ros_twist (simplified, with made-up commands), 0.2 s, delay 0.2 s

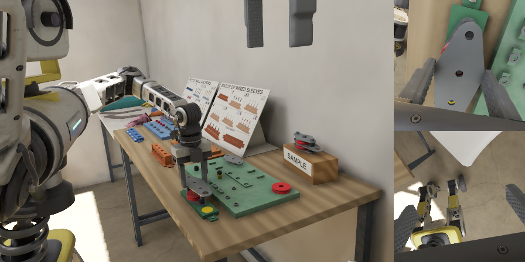R 398 -243 1310, 0 0 -100, 0 -100 0, 110. L 358 259 911, 0 1 -100, 97 23 0, 58. Base. Camera 244 -584 1308, 15 95 -27, 98 -18 -9

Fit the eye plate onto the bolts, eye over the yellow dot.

right_twist: {linear: {x: 0.000, y: 0.000, z: 0.000}, angular: {x: 0.00, y: 0.00, z: 0.00}}
right_gripper: {position: 0.110}
left_twist: {linear: {x: 0.000, y: 0.000, z: -0.009}, angular: {x: 0.00, y: 0.00, z: 0.00}}
left_gripper: {position: 0.048}
cmd_vel: {linear: {x: 0.000, y: 0.000}, angular: {z: 0.00}}
